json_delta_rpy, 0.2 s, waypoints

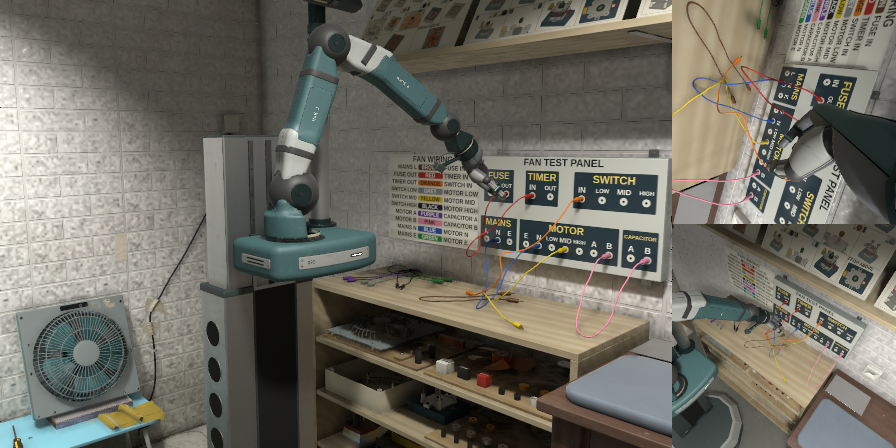R 267 512 314, 70 26 -66, -54 79 -27, 13, tips 15 27 125, 15 67 125, 7 44 74. Base. Camera 1165 -830 457, -75 65 -14, 65 76 -1

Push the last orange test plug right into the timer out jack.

{"arm": {"position": {"x": -48.4, "y": -11.2, "z": -12.9}, "rotation": {"roll": -0.3, "pitch": 14.0, "yaw": -10.3}, "grip": 0.12, "thumb": {"thumb_x": 0.6, "thumb_y": -0.4, "thumb_z": -1.0}, "index": {"index_x": -0.1, "index_y": 0.3, "index_z": -0.5}, "middle": {"middle_x": -0.1, "middle_y": 0.2, "middle_z": 0.1}}, "base": {"forward": 0.0, "left": 0.0, "turn_left": 0.1}}
